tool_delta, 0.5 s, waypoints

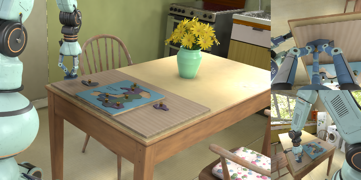R -258 531 1499, 0 100 1, 99 0 14, 8, tips 0 -11 145, 11 6 145, -10 6 145. Base. Camera 598, 2 37 93, 100 -6 0

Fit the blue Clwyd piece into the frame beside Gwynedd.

R459595490500499583492t500511495i486492492m515492491 B500500500
